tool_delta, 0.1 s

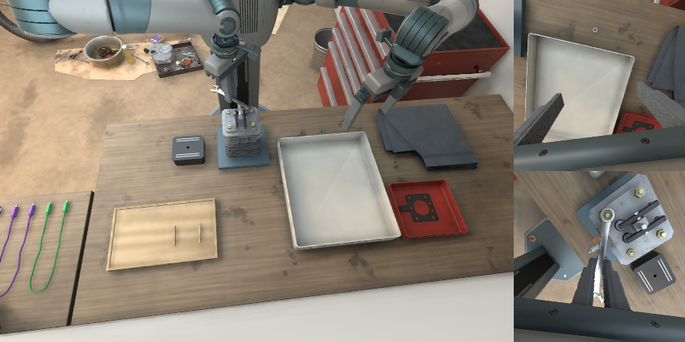R -70 629 573, 0 100 0, -60 0 -80, 13. L 321 575 454, 0 100 0, 89 0 45, 128. Base. Camera 813, 2 90 44, 100 -2 0

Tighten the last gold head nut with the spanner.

R503477500500500532487 L500500500 B500500500
